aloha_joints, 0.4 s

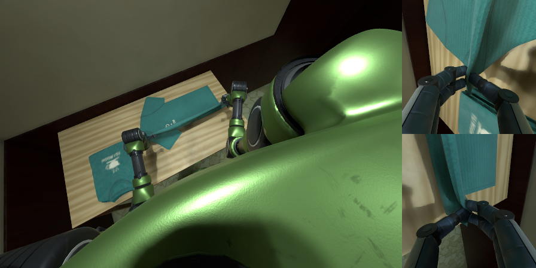R joints 38 4 94 -1 -99 -35, 487 -480 155, 62 -4 -78, 78 -5 62, 0, tips 0 -9 144, 12 3 146, -12 3 146. L joints -14 -2 101 0 -100 11, 522 126 155, 62 -3 -79, -78 5 -62, 0, tips 0 7 146, 12 -9 146, -12 -10 146. Torso joints 795. Base. Camera 81 -31 975, 31 -19 -93, -52 -85 0
[-0.246, -0.037, 1.757, 0.003, -1.750, 0.188, 0.00, 0.000, 0.007, 0.146, 0.012, -0.009, 0.146, -0.012, -0.010, 0.146, 0.666, 0.073, 1.633, -0.013, -1.728, -0.605, 0.00, 0.000, -0.009, 0.144, 0.012, 0.003, 0.146, -0.012, 0.003, 0.146, 0.795, 0.000, 0.000, 0.000]

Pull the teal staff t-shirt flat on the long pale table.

[-0.249, -0.042, 1.837, -0.020, -1.709, 0.187, 0.00, 0.000, -0.022, 0.126, 0.012, 0.013, 0.135, -0.012, 0.014, 0.135, 0.672, 0.069, 1.716, 0.054, -1.708, -0.599, 0.00, 0.000, 0.018, 0.128, 0.012, -0.018, 0.134, -0.012, -0.018, 0.134, 0.795, 0.000, 0.000, 0.000]
